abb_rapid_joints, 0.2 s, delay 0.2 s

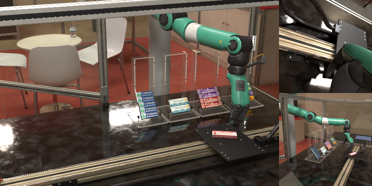R joints -106 66 23 -12 -82 36, -119 749 969, -7 -42 -91, 35 84 -41, 32, tips 21 22 153, 21 94 155, 9 54 93. Camera 661 1858 1582, -32 -87 -37, -94 34 -1
MoveAbsJ [-105.7,66.0,22.8,-11.5,-81.6,36.3], vmax, fine, tool0;
g_MoveTo 31.6;
Set_thumb [21.3,21.8,153.3];
Set_index [21.5,93.8,154.8];
Set_middle [8.7,53.8,92.7];

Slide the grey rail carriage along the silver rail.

MoveAbsJ [-102.8,66.9,21.2,-9.7,-82.1,33.5], vmax, fine, tool0;
g_MoveTo 31.5;
Set_thumb [21.1,22.0,153.3];
Set_index [21.9,93.3,154.7];
Set_middle [8.7,54.0,92.2];
